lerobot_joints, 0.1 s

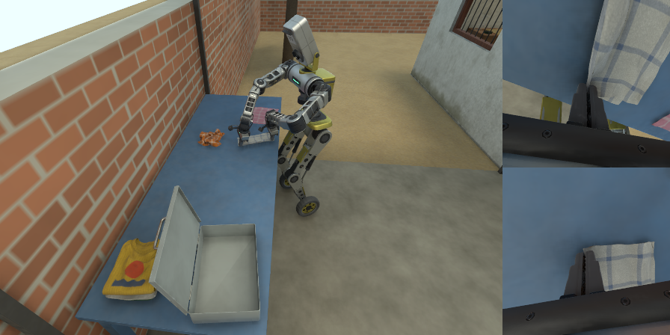R joints 82 -19 -118 39 -88 75 61, 513 66 25, 13 -21 -97, -2 -98 21, 2. L joints 78 37 -108 121 78 -63 83, 289 70 25, -14 -20 -97, -3 -98 20, 2. Torso joints 399. Base. Camera 879 1426 1013, -23 -73 -65, -95 32 -1
{"right_j1.pos": 82.2, "right_j2.pos": -19.3, "right_j3.pos": -117.5, "right_j4.pos": 38.6, "right_j5.pos": -88.2, "right_j6.pos": 75.2, "right_j7.pos": 61.5, "right_grip.pos": 2, "left_j1.pos": 78.0, "left_j2.pos": 36.8, "left_j3.pos": -108.0, "left_j4.pos": 120.7, "left_j5.pos": 77.6, "left_j6.pos": -63.0, "left_j7.pos": 82.8, "left_grip.pos": 2, "t1.pos": 398.6, "forward.pos": 0.0, "left.pos": 0.0, "turn_left.pos": 0.0}

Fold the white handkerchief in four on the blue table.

{"right_j1.pos": 82.3, "right_j2.pos": -19.3, "right_j3.pos": -117.3, "right_j4.pos": 38.5, "right_j5.pos": -88.2, "right_j6.pos": 75.1, "right_j7.pos": 61.3, "right_grip.pos": 0, "left_j1.pos": 78.1, "left_j2.pos": 37.0, "left_j3.pos": -108.0, "left_j4.pos": 120.8, "left_j5.pos": 77.7, "left_j6.pos": -63.0, "left_j7.pos": 82.7, "left_grip.pos": 1, "t1.pos": 398.6, "forward.pos": -0.1, "left.pos": 0.0, "turn_left.pos": 0.0}
